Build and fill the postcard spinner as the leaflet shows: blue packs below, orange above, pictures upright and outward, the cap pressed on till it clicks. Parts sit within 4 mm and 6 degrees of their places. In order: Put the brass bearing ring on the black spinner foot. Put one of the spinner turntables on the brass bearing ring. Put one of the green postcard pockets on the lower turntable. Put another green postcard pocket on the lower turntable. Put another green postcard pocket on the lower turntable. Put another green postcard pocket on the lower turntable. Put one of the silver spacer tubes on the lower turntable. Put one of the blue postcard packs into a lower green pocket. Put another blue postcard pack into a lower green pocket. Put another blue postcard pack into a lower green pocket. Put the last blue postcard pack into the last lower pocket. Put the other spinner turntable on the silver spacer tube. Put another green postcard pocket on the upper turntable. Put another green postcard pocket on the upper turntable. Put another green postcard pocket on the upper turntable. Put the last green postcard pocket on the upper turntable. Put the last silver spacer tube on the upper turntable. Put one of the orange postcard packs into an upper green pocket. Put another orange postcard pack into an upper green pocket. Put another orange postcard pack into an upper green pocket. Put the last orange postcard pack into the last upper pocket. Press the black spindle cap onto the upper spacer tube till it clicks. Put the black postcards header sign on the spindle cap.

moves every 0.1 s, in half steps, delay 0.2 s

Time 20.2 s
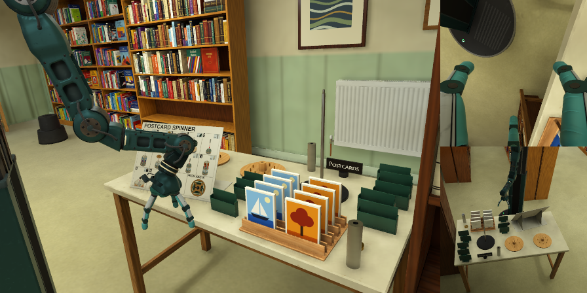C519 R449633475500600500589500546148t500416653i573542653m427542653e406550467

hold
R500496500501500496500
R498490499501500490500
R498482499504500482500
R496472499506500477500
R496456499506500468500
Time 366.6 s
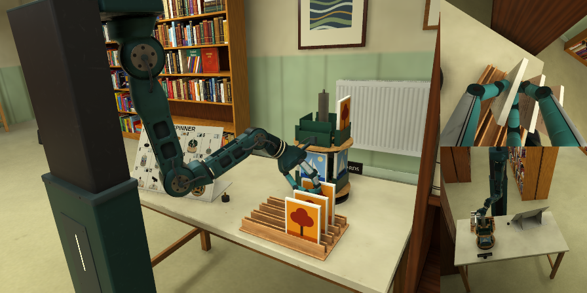C519 R563610472556571456438500421005t500483653i506504651m493504650e462593460

R497394522494500501500
R498392542491498499500
R498394557491498499500
R497396565492498497500
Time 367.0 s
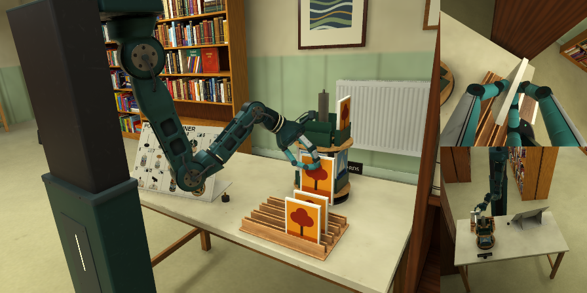C519 R563590476556569454439498421005t500482653i506503651m494504649e472590466

R498400568493498496500
R500402572496498495500
R505406575499500494500
R509408580502500494500
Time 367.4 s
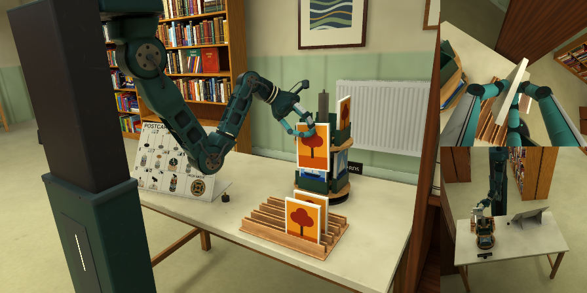C519 R563569490559565452440496420005t500482653i506503651m494504649e485582480

R512412583502502494500
R514416584501502491500
R517426579503502488500m511493493
R518440570503500488500
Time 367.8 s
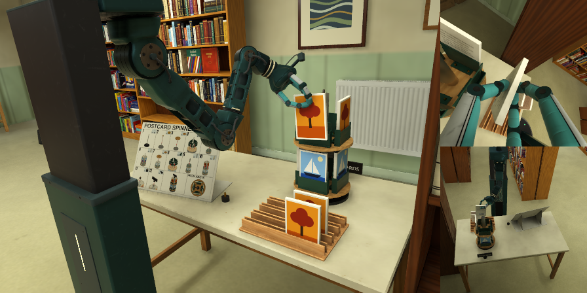C519 R565550507561563452439499421005t500482653i506503651m494504649e493570497

R518458555501500488500
R517476540501500488500
R513490523
hold
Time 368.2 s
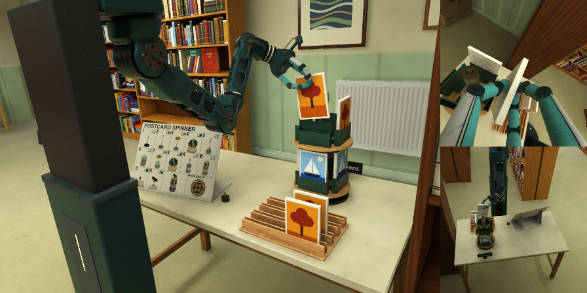C519 R569541520566558452439505421005t500482653i506503651m494504649e495562505

hold
hold
hold
R498508496498496499500
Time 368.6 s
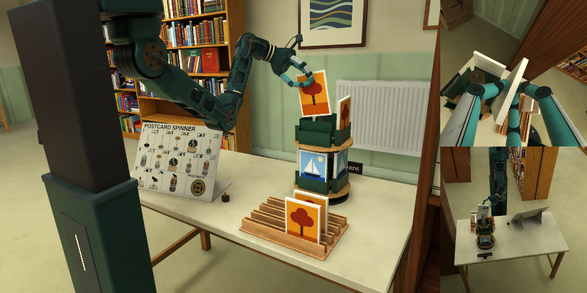C519 R570541521567557452439506421005t500482653i506503651m494504649e495562505

R496518495497492501500
R496526495t500517492i485490490m511493493
R501528498
R503530502
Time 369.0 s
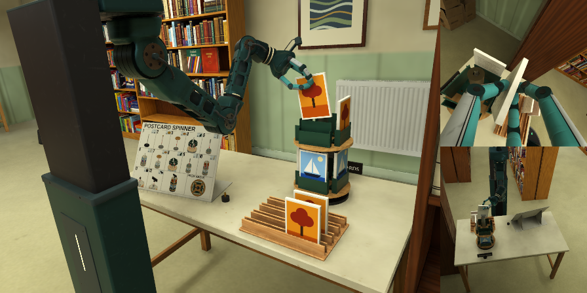C519 R570544520568557454442505419005t500482653i506503651m493504649e493565503

R504528508i485490489m511493493
R503524507500498500500
R499520504
R495514504
